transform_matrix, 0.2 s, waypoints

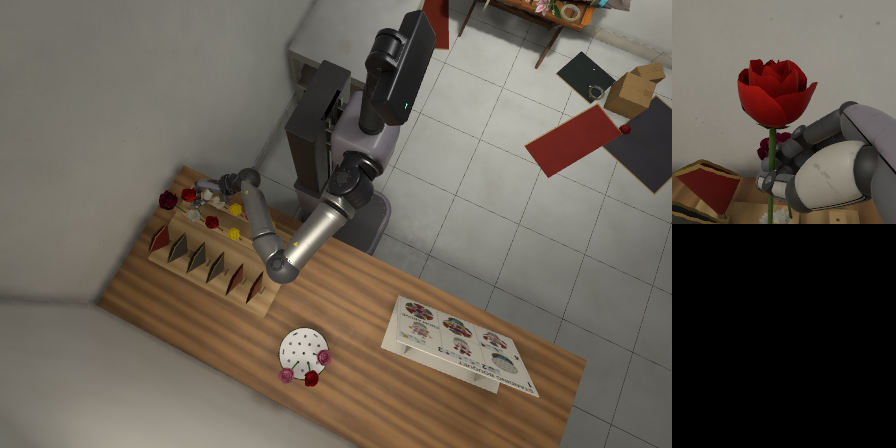R -358 -372 259, -24 -80 -55, -97 23 10, 0, tips 13 33 104, 17 45 105, 4 44 105, -11 40 102. Base. Camera 176 -488 1427, -10 21 -97, 90 44 1
matrix: -0.045 -0.969 -0.243 -0.358 -0.554 0.226 -0.801 -0.372 0.832 0.099 -0.547 0.259; gripper: 0.000; thumb: 0.013 0.033 0.104; index: 0.017 0.045 0.105; middle: 0.004 0.044 0.105; ring: -0.011 0.040 0.102
base: 0.000 0.000 0.000

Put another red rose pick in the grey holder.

matrix: 0.021 -0.996 -0.090 -0.306 -0.553 0.063 -0.831 -0.421 0.833 0.067 -0.549 0.282; thumb: 0.014 0.041 0.101; index: 0.017 0.041 0.104; middle: 0.003 0.041 0.104
